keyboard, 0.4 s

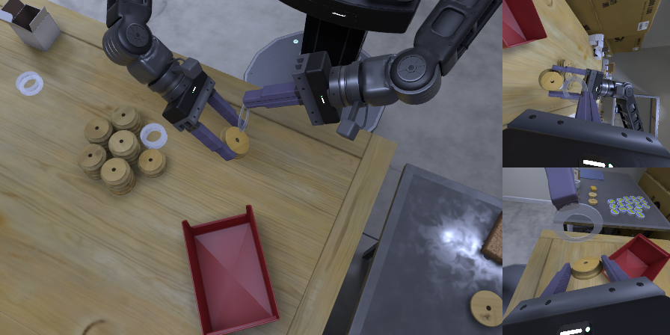R -48 735 354, 64 68 -36, -26 -25 -93, 68. L -9 616 372, -89 43 13, -37 -87 34, 0. Camera 959, -2 93 37, 100 2 0

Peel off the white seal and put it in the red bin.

R> x10
